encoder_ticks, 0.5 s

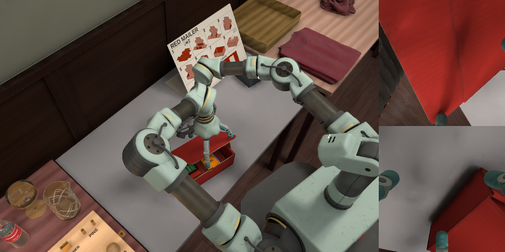R joints 100 6 -119 53 -80 81 16, 633 -37 123, 0 16 -99, -100 3 1, 110, tips 0 -63 146, 54 31 146, -55 32 147. L joints 120 21 -115 104 -80 82 64, 436 56 226, -11 -9 -99, 95 29 -14, 142, tips 0 82 147, 71 -41 147, -71 -41 147. Torso joints 329. Base. Camera -26 481 1185, 48 -35 -81, -59 -80 0
3184,2118,690,2646,1138,2972,2236,110,0,-63,146,54,31,146,-55,32,147,3412,2290,739,3232,1133,2980,2775,142,0,82,147,71,-41,147,-71,-41,147,329,0,0,2048

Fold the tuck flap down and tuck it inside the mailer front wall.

3119,1988,686,2541,1123,2956,2272,110,0,-63,146,55,31,146,-55,32,146,3412,2290,739,3232,1133,2980,2774,142,0,82,147,71,-41,147,-69,-41,147,329,0,0,2048
